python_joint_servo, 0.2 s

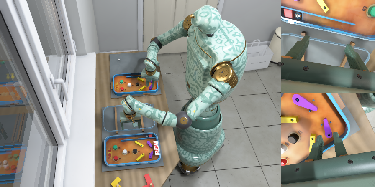R joints 48 28 -60 118 104 -138 -113, 378 -109 54, 0 1 -100, -84 54 1, 25. L joints 65 25 -49 73 99 -129 -19, 579 217 90, -1 0 -100, 99 -14 -1, 84. Torso joints 302. Base. Camera 735 1130 1425, -15 -65 -75, -97 23 0
right.servo_j([0.842, 0.496, -1.056, 2.061, 1.812, -2.414, -1.969])
right.gripper.move(0.025)
left.servo_j([1.136, 0.433, -0.853, 1.275, 1.733, -2.245, -0.327])
left.gripper.move(0.084)
torso.move(0.302)
base.move(0.000, 0.000, 0.000)

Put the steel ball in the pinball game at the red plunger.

right.servo_j([0.861, 0.595, -0.991, 2.078, 1.869, -2.395, -1.869])
right.gripper.move(0.029)
left.servo_j([1.135, 0.432, -0.853, 1.274, 1.731, -2.244, -0.328])
